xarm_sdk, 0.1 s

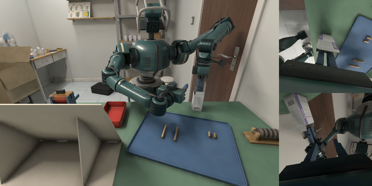R 466 0 156, -64 76 5, -77 -64 0, 52. L 457 115 118, 2 -4 -100, 86 -51 4, 10. Base. Camera 1024 -330 424, -87 21 -44, 24 97 -3
right.set_servo_cartesian([465.8, 0.2, 155.9, -3.9, 87.1, 126.2])
right.set_gripper_position(405)
left.set_servo_cartesian([456.9, 115.0, 118.0, 177.9, 1.7, 59.1])
left.set_gripper_position(76)
base.move(0.0, 0.0, 0.0)

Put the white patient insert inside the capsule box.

right.set_servo_cartesian([465.8, 0.1, 155.8, -4.0, 87.1, 126.1])
left.set_servo_cartesian([451.3, 106.4, 161.0, 180.1, 1.4, 59.1])
left.set_gripper_position(277)
base.move(0.0, 0.1, 0.0)
